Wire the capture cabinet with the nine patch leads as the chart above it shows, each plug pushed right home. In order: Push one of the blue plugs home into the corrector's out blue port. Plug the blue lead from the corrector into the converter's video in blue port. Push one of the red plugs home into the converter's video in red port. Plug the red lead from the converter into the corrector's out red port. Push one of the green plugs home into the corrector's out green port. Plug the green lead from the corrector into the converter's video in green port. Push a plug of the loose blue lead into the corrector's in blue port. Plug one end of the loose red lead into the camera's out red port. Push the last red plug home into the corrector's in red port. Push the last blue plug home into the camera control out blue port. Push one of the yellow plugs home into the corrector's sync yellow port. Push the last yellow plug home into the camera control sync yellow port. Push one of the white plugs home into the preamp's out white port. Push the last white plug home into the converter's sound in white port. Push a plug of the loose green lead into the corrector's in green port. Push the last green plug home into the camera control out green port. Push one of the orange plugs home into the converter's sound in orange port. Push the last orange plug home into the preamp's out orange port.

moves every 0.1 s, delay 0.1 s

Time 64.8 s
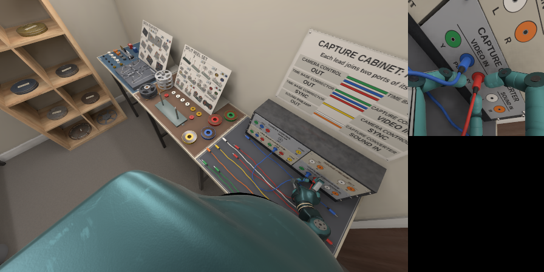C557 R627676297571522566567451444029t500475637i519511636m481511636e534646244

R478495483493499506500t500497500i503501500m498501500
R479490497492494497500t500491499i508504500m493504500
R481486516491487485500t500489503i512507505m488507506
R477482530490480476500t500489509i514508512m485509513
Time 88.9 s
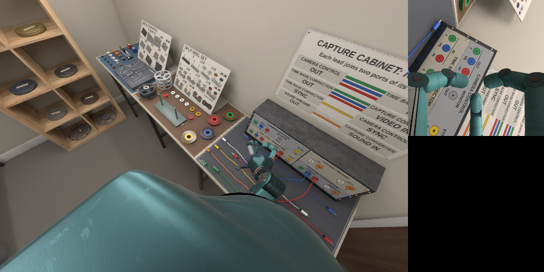C557 R559648333515520597498402521026t500479637i518511636m482511637e507649241

R457503488486474468500
R454506491485472471500
R453509493485470473500
R453510495486469474500
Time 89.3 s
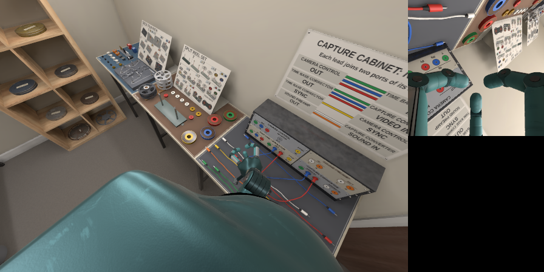C557 R536651328485543589440425527026t500479637i518511636m482511637e504649236

R454512497486468476500
R455513498487467477500
R457513499487466477500
R459514500487466477500
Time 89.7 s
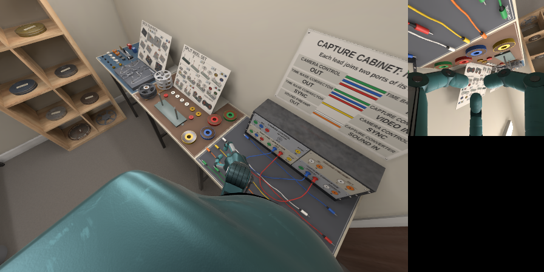C557 R519657327468565569413452505026t500479637i518511636m482511637e507649237

R462515502487467477500
R465516503487468478500
R470517504486469477500
R475517505484471477500
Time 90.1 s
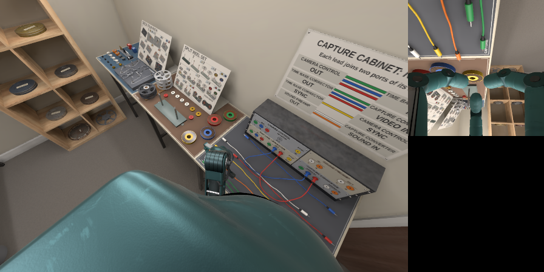C557 R504664327469588536407481467026t500479637i518511636m482511637e508649247

R482516507483475478500
R489515507484479479500
R496513506485484483500
R500509505488490487500
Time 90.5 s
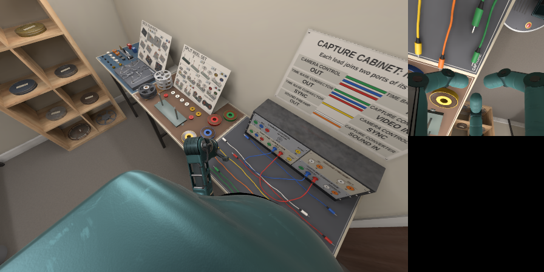C557 R499672329494600504420497440026t500479637i518511636m482511637e504647260

R501504503494495493500
hold
hold
R503513495500501500500t500497500i502501500m498501500
